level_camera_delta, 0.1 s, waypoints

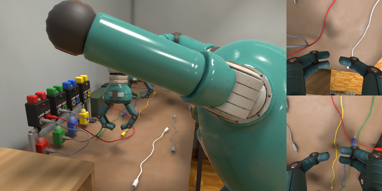R -21 311 996, 1 99 16, -99 -1 13, 19, tips 0 -19 129, 12 18 130, -12 17 130. L -83 313 665, -2 99 -17, 99 0 -13, 19, tips 0 19 129, 12 -18 131, -12 -17 131. Base. Camera 414, 0 29 96, 100 0 0

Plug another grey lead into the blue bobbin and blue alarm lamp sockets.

R499501500500499500499t500499500i500500500m500502500 L499500500500501499501t500501500i500499500m500499500 B486494500
